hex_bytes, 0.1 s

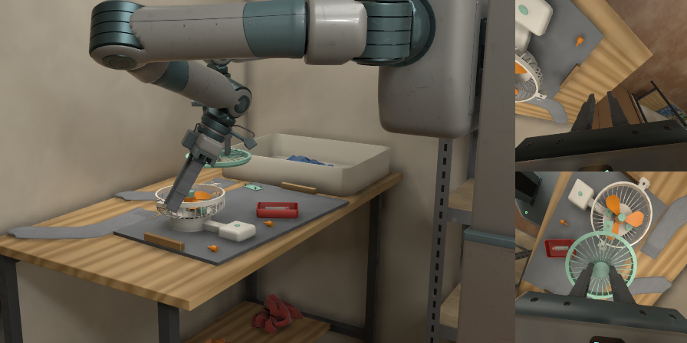R -104 390 1747, 0 100 0, -98 0 20, 38. L -183 427 1386, -49 86 -12, 23 -1 -97, 29. Base. Camera 569, 0 25 97, 100 0 0

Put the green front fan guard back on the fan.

92882A7FD8017FF8C9C71800800800800800800C50800800800
